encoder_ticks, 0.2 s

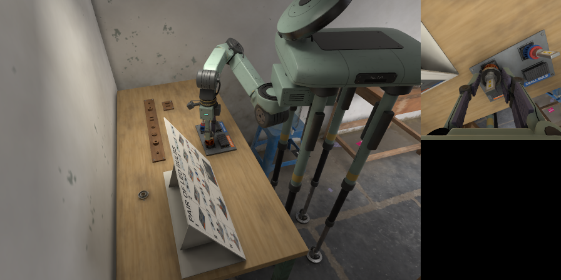R joints 66 112 -59 137 -53 93 90, 489 57 965, 0 -1 -100, -21 -98 1, 43. Torso joints 600. Base. Camera 456 910 1657, 3 -76 -65, -100 -1 -3
2798,3323,1376,3604,1444,3110,3071,43,600,0,0,2048

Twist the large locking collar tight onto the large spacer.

2799,3324,1373,3604,1445,3106,3079,33,600,0,0,2048
